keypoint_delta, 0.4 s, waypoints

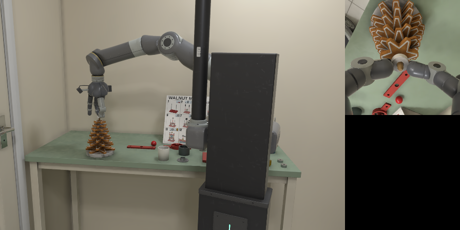R -360 295 1430, 0 100 7, -45 -7 89, 16, tips 0 -24 158, 30 94 176, 0 16 160, -30 95 176. Base. Camera 491, 0 19 98, 100 -2 0

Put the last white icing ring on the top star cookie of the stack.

R501515500492499514506501487t500505498i500500500m500491495r500500500 B500500500
